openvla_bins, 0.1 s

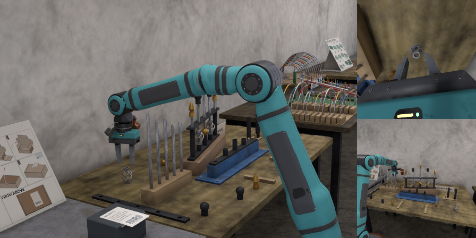R -203 159 1755, 4 97 23, -95 -4 31, 43. Base. Camera 1410, -3 -97 -23

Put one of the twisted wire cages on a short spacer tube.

128 132 129 128 128 128 99 128 128 128
